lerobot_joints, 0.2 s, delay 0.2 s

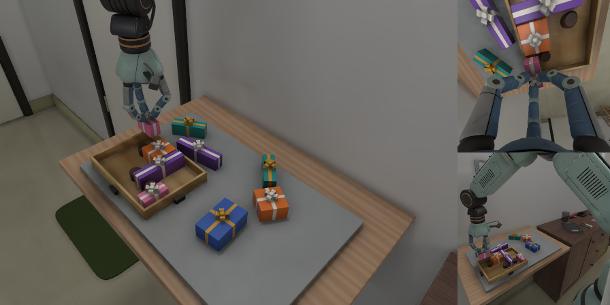R joints -35 36 88 -6 50 -106, 445 320 114, 0 0 -100, -82 58 0, 16, tips 0 -15 146, 15 8 146, -13 7 146. Torso joints 281. Base. Camera 222 -293 528, 46 61 -64, 81 -58 2
{"j1.pos": -35.1, "j2.pos": 35.7, "j3.pos": 88.3, "j4.pos": -5.9, "j5.pos": 49.8, "j6.pos": -106.1, "grip.pos": 11, "thumb_x.pos": 0.0, "thumb_y.pos": -15.5, "thumb_z.pos": 145.5, "index_x.pos": 15.5, "index_y.pos": 8.1, "index_z.pos": 145.7, "middle_x.pos": -12.5, "middle_y.pos": 7.3, "middle_z.pos": 145.7, "t1.pos": 280.7, "forward.pos": 0.0, "left.pos": 0.0, "turn_left.pos": 0.0}

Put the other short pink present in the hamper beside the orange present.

{"j1.pos": -35.0, "j2.pos": 36.3, "j3.pos": 88.2, "j4.pos": -5.5, "j5.pos": 49.5, "j6.pos": -107.2, "grip.pos": 0, "thumb_x.pos": 0.0, "thumb_y.pos": -0.3, "thumb_z.pos": 138.0, "index_x.pos": -4.1, "index_y.pos": -4.3, "index_z.pos": 133.6, "middle_x.pos": 7.9, "middle_y.pos": -2.1, "middle_z.pos": 133.7, "t1.pos": 280.8, "forward.pos": -0.2, "left.pos": -0.1, "turn_left.pos": 0.0}
